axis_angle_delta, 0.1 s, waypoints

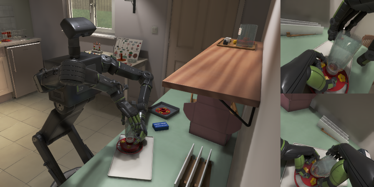R 417 -21 139, 0 0 -100, 100 2 0, 71, tips 15 3 124, 21 89 125, 4 90 126, -13 89 121, -27 90 109. L 418 -11 37, -22 -77 -59, -96 29 -3, 26, tips 22 -19 123, 20 -78 125, 6 -43 73, -10 -41 65, -21 -39 59. Base. Camera 945 -851 741, -46 80 -39, 86 51 4

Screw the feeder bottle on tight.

right position: -0.2 -0.2 -0.1; rotation: 0.00 0.01 1.00 47.7; gripper: 7.0; thumb: 0.0 0.2 0.0; index: 0.0 0.0 0.0; middle: 0.0 0.0 0.0; ring: 0.0 0.0 0.0; little: 0.0 0.1 -0.1
left position: -0.3 0.2 -1.8; rotation: 0.82 0.56 0.12 2.4; gripper: 3.3; thumb: -0.7 0.5 0.1; index: -0.5 -0.2 0.0; middle: 0.0 0.0 0.0; ring: 0.0 0.0 -0.1; little: 0.0 0.0 -0.1
base: 0.0 0.0 0.0
